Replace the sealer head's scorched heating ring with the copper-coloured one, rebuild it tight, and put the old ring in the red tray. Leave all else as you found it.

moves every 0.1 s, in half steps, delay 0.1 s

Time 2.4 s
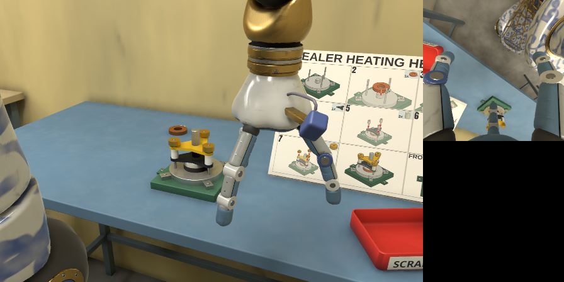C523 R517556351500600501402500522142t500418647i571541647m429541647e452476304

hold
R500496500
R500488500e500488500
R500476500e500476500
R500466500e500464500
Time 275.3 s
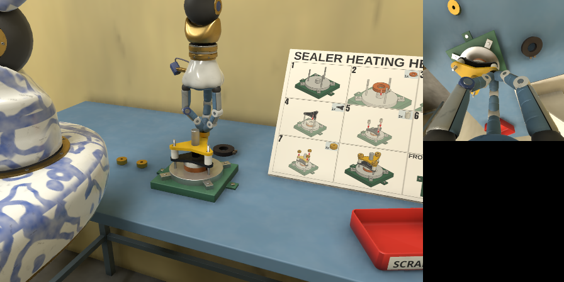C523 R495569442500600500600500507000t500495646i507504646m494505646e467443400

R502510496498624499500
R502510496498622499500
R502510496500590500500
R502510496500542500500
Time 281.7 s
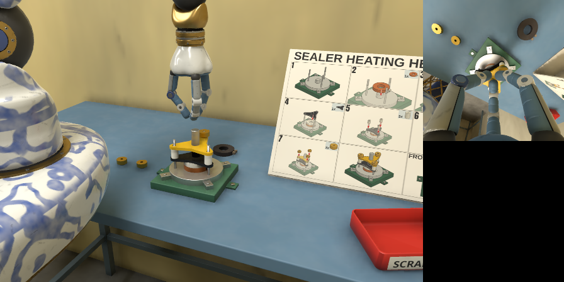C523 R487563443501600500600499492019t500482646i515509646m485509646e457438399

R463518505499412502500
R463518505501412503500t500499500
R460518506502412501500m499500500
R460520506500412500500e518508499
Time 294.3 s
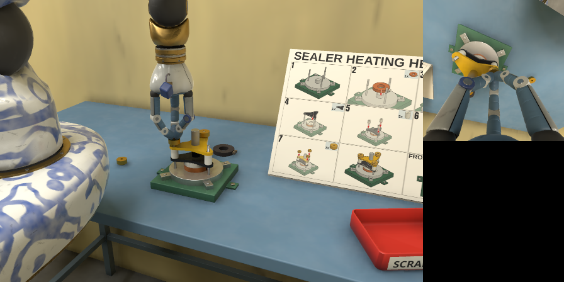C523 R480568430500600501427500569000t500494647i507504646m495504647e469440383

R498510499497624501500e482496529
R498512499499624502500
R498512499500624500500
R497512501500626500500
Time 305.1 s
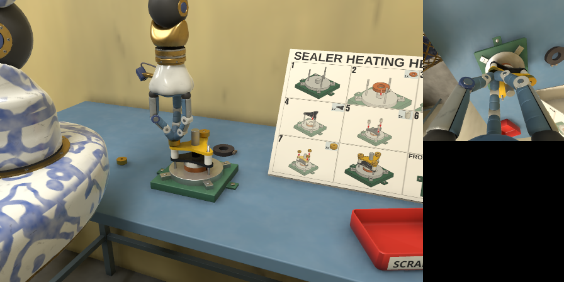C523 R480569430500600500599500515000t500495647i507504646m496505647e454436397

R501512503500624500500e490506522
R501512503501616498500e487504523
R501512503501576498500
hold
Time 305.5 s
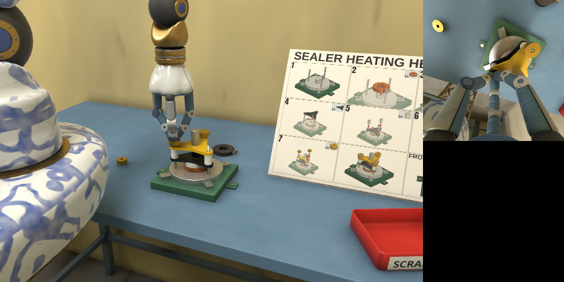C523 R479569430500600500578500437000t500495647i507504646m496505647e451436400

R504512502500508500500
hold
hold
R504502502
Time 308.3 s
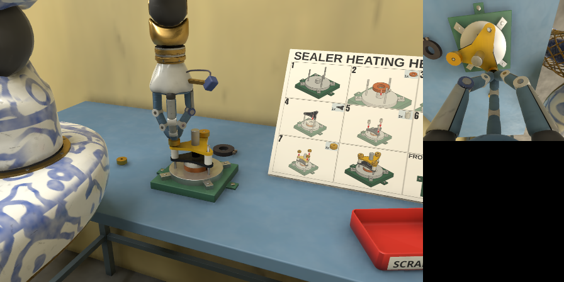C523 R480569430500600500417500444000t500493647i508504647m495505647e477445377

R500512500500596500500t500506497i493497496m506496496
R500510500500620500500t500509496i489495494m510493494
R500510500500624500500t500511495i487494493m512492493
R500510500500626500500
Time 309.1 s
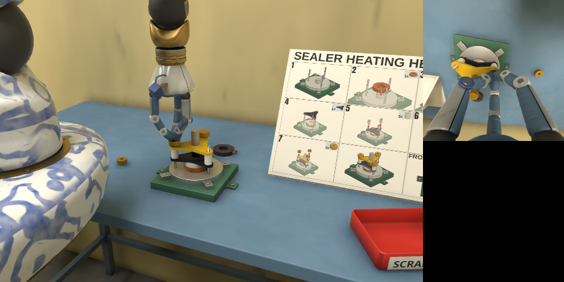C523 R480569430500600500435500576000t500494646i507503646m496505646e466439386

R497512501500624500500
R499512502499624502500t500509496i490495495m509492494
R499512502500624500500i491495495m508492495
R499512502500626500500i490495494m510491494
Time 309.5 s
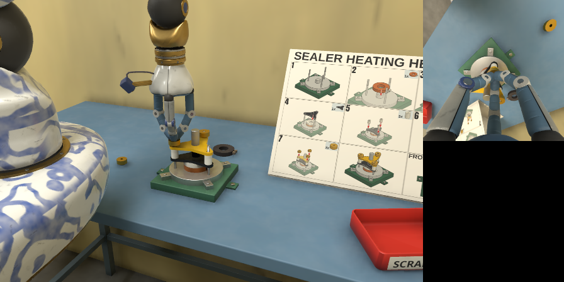C523 R480569430500600500529500596000t500495647i507504646m496505646e459437393

R499512502500626500500t500510495i489494493m511491493
R501512503500626500500i488493493m512490493
R501512503501624498500
R501512503501624498500e490504522
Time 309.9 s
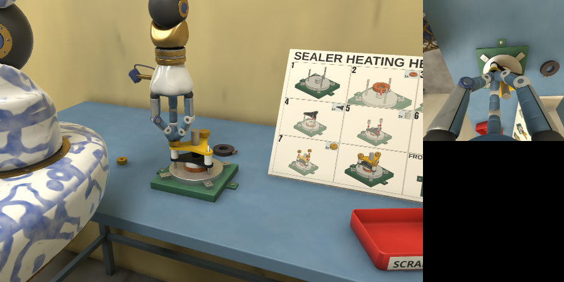C523 R479569430500600500593500537000t500495647i508504646m496505647e454436397

R501512503501626498500
R502512501500624500500
R502512501500616500500
R502512501501576498500
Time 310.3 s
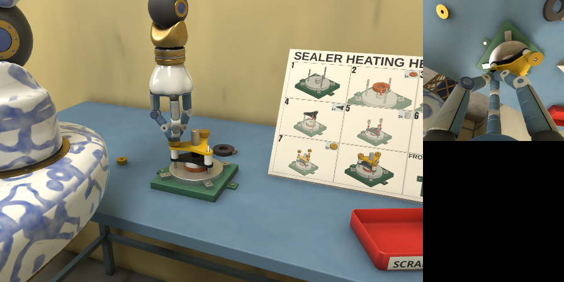C523 R479569430500600500592500460000t500495647i508503647m496505647e452436400

hold
hold
Ri487494493
R504508502
R504492502
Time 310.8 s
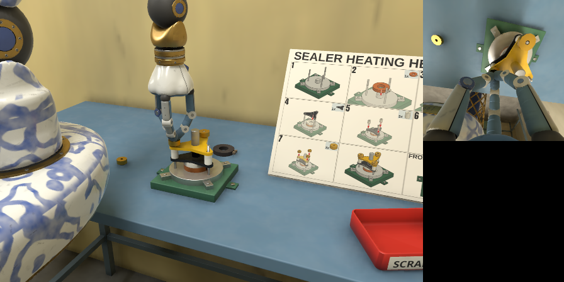C523 R479569430500600500574500433000t500495647i508503647m497505647e450436401

R501472503500500500500
R494458504500488500500
R488460508500470500500i488494493m511491492
R478484514500444500500t500504496i493497495m505495494
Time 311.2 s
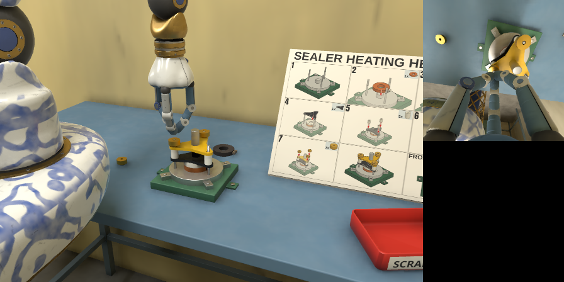C523 R479563430500600500579500438000t500494647i508503647m496505647e445433396

R469508521500424500500t500493499i504503499m494501498
R463522523500412500500t500485500i511507500m486506500
R463526523500410500500t500486501i511507501m486506501
R463528523500410500500
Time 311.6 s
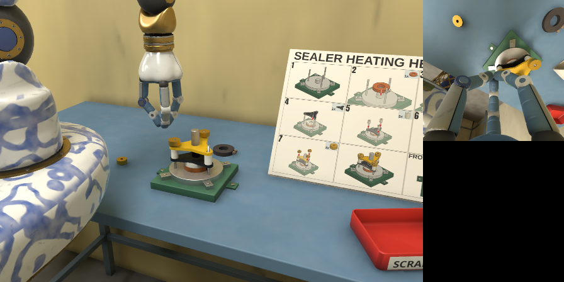C523 R472565435501600500600499491013t500485646i513507646m488507646e446434399

R463528523499410502500t500496500
R463528523501408503500
R463530523502408501500
R463532523500410500500
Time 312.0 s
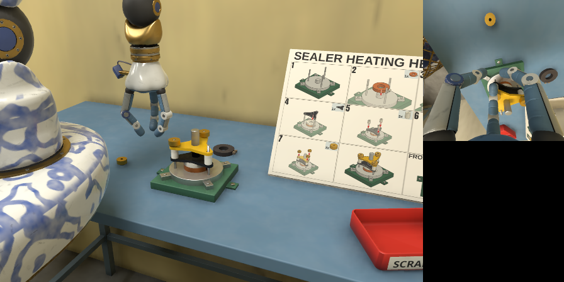C523 R465570439500600500588500548027t500478647i519510647m481511647e448436402

R463532523500410500500
R463530523501408503500e522522528
R461530522501408503500e522524530
R461532522500408500500e513524534
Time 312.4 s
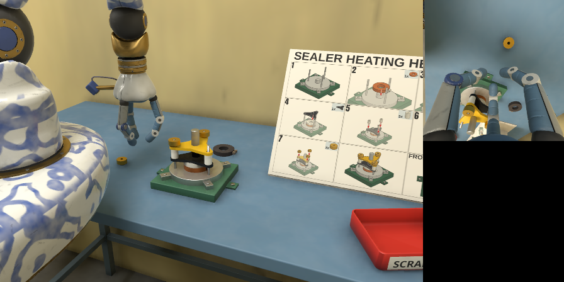C523 R456578444500600500530500596028t500478647i519510647m481511647e453442411

R462532525500408500500e508526536
R462530525502410501500e506526536
R467528520502418501500
R473522516500434500500
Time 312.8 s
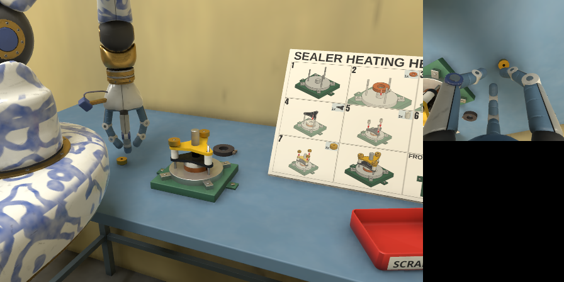C523 R448584449500600500464500593028t500478647i519510647m481511647e454447419

R482514511500456500500
R491506505500478500500
R497502501
hold
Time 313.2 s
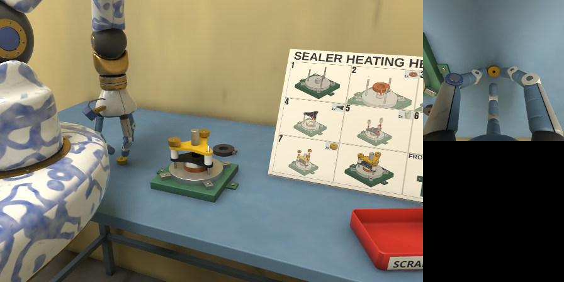C523 R444587451500600500439500579028t500478647i519510647m481511647e454449421

hold
hold
R500516500
R500530500
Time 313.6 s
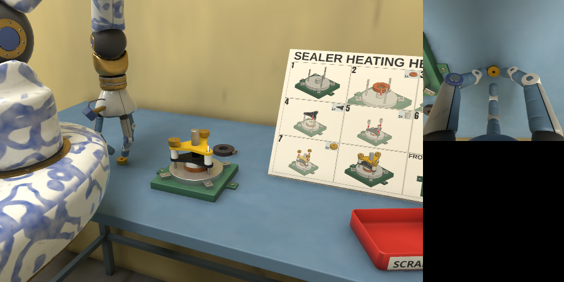C523 R444588451500600500439500579028t500478647i519510647m481511647e454450422

R500532500
R501524498
R501514498502500501500
R500504500
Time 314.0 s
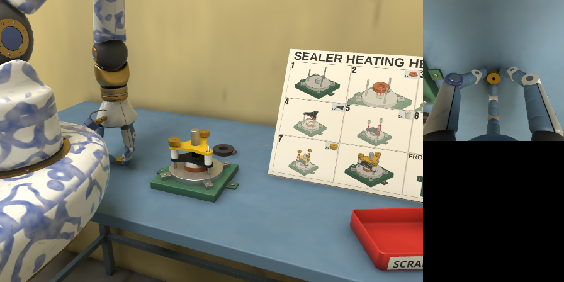C523 R444594451500600500439500579028t500478647i519510647m481511647e452454427

hold
Rt500503500i497499500m503498500
Rt500505500i495497500m505497500
Rt500505500i495497500m505497500
Rt500505500i497499500m503499500
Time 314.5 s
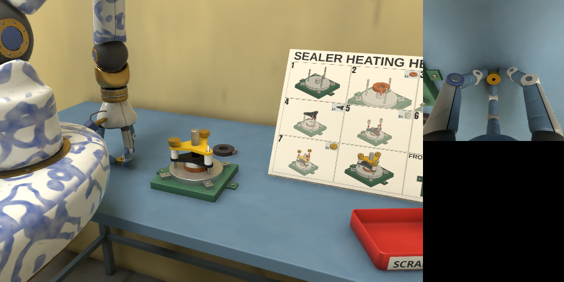C523 R444594451500600500439500579023t500481647i517509647m483509647e452454427

Rt500503498i495498497m505498497
Rt500506497i491495495m509495495
Rt500509496i487493493m513492493
Rt500509496m512493494
R500498500t500508496i488494494
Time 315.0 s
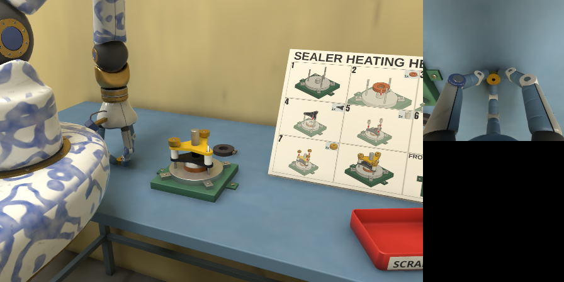C523 R444594451500600500439500579020t500483647i515509647m484509647e452454427

R500492500
R500482500
R500470500
R500462500
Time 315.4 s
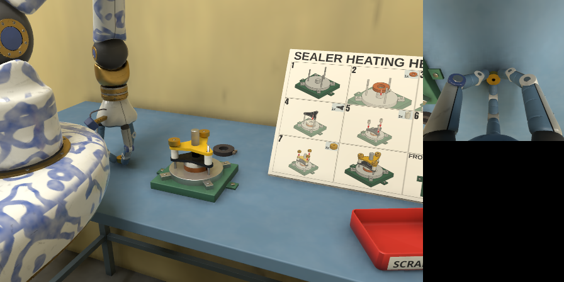C523 R444591451500600500439500579020t500483646i515509647m484509647e453451424

R500466500
R500472500
R500484500
hold
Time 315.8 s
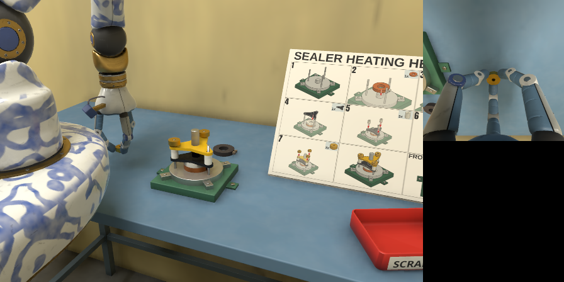C523 R444585451500600500439500579020t500483646i515509647m484509647e454448419

hold
R515490491500496500500
R533476480500492500500
R556458469500486500500
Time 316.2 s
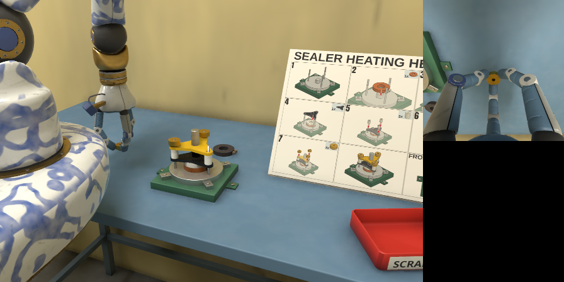C523 R445584451500600500438500579020t500483646i515509647m484509647e455447417

R574446459499478502500
R586438451497476501500
R591436449498474499500
R595438447500472500500
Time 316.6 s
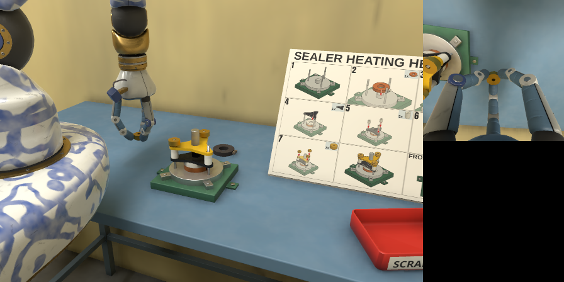C523 R463571441500600500426500568020t500483646i515509647m484509647e463439394

R598446444500472500500
R603460444499472502500
R605474443497472501500e525506435
R594488448498474499500e530512448
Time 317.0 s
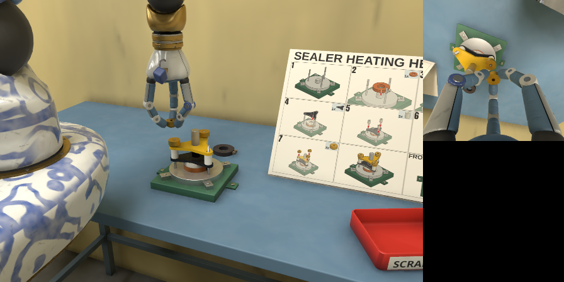C523 R484561429499600500414499551020t500483646i515509647m484509647e466438377

R574500459501478498500
R544518476501486498500
R521532488m513494494
R508534497498498499500
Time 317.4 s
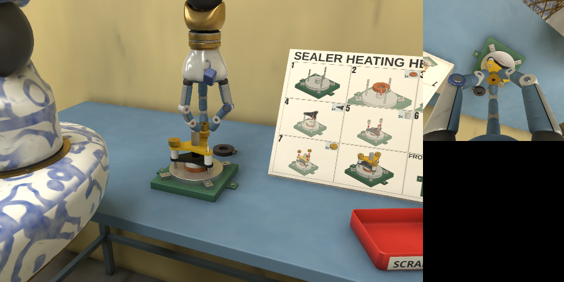C523 R497563422499600500408499539020t500483646i515509647m484509647e472441372

R500528500
R497516501
hold
hold
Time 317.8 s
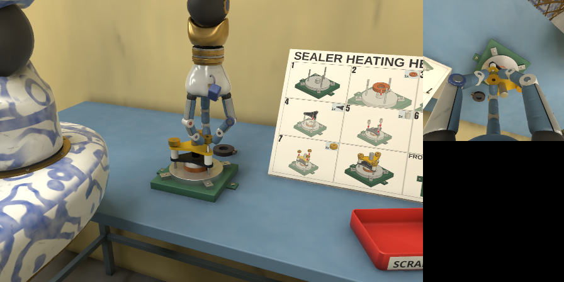C523 R498568422499600499408500539020t500483646i515509647m484509647e475443374

hold
hold
R502500501501500498500
R504502500
R504502500
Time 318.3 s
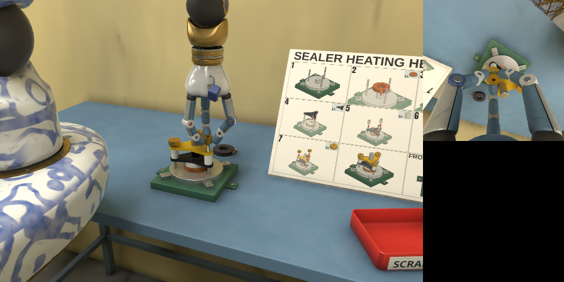C523 R498568422500600500408501539020t500483646i515509647m484509647e475443374

R502504501
R500506500
R500508500
R500508500
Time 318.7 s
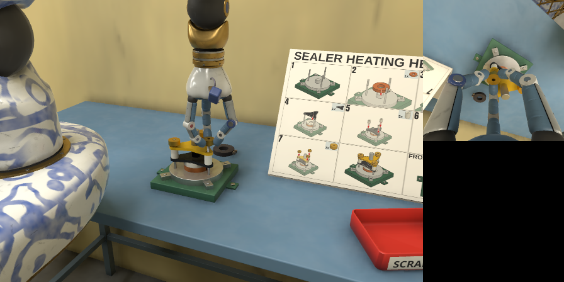C523 R498569422500600500408501539020t500483646i515509647m484509647e476444375

R500508500
R500506500
hold
Ri488495495
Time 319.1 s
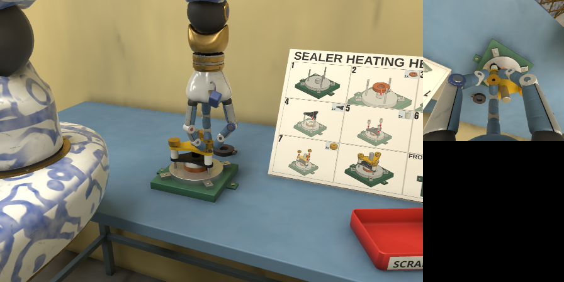C523 R498571422500600500408500539020t500483646i515509647m484509647e477444375

hold
hold
R500504500
R500510500500502500500
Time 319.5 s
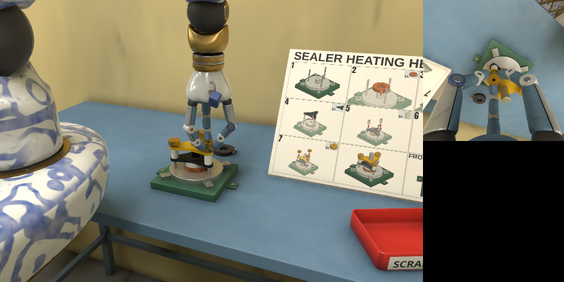C523 R498571422500600500408501539020t500483646i515509647m484509647e477445376

R500508500500512500500
R502504501500526500500
R500502500501550498500
R500502500501572498500i488495494m512492493
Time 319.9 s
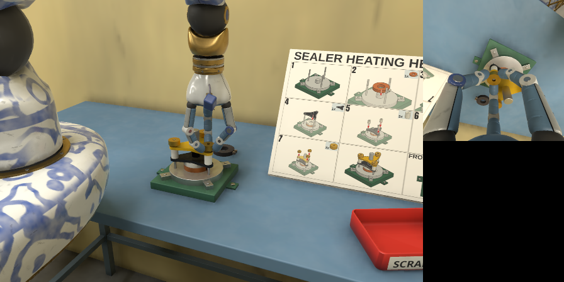C523 R498572422501600500417501556019t500483646i516509647m484510647e476444378

R500502500500584500500
R503502499500586500500
R503502499500588500500
R502502501500580500500
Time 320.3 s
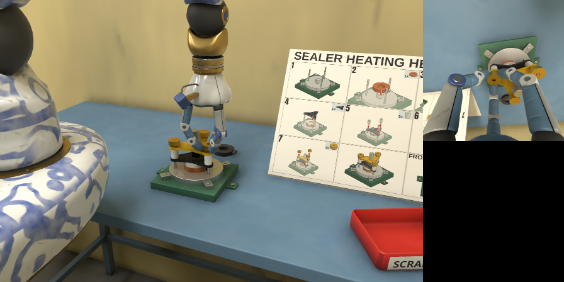C523 R498572422501600500465500594019t500483646i516509647m485510646e473442383

R503502499500552500500
hold
hold
Rt500507497i486496494m511492494
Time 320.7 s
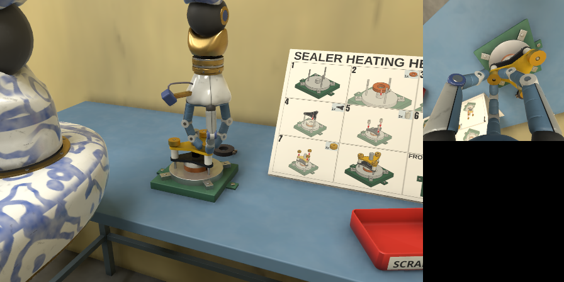C523 R498572422500600500487500599019t500483646i516509647m485510646e471442384

R500500500
hold
hold
hold
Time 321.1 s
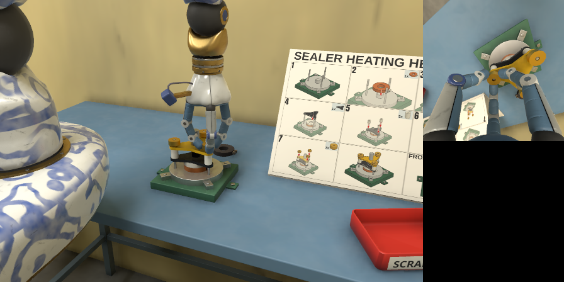C523 R498572422500600500487500599020t500483646i516509647m484509646e471442385

R500500500
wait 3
Ri487496495m511492495
Rt500503499i494498498m505496498
R503502499t500499500i501500500m501500500
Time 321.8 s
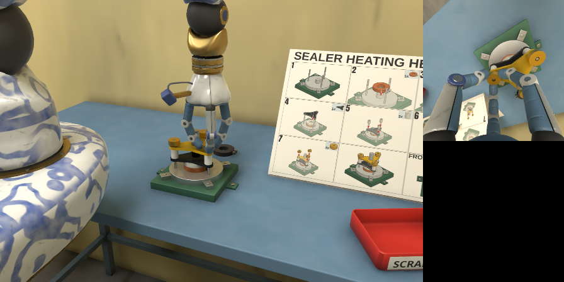C523 R498572422500600500487500599020t500483646i515509647m484509646e471442385

Rm500501500
Rt500498500i501501500m499501500
Rt500498500i501501500m498501500
hold
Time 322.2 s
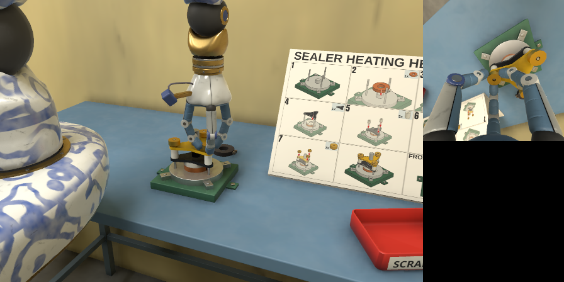C523 R498572422500600500487500599025t500480646i518510647m482511647e471442385

hold
Ri500501499
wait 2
R500488500
R499472502m501499500
R499460502500490500500t500504501i496498501m505497500
